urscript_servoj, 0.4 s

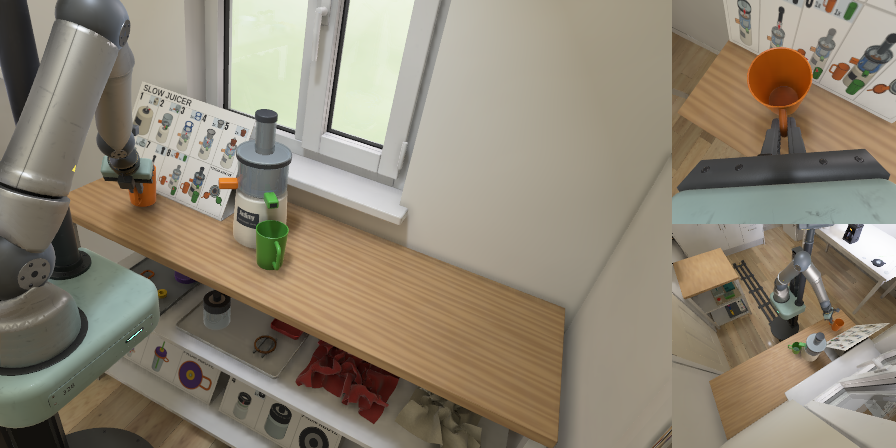R joints -90 30 30 126 -121 10 -72, -204 464 95, -30 45 -84, 83 55 0, 9. Torso joints 474. Camera 656 -303 749, -29 79 -54, 89 43 14
servoj([-1.5745, 0.5294, 0.5226, 2.1934, -2.1140, 0.1740, -1.2574])
rq_move(233)
set_torso([0.474])

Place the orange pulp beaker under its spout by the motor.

servoj([-1.6434, 0.4891, 0.4595, 2.2346, -1.8584, 0.3770, -1.0825])
rq_move(255)
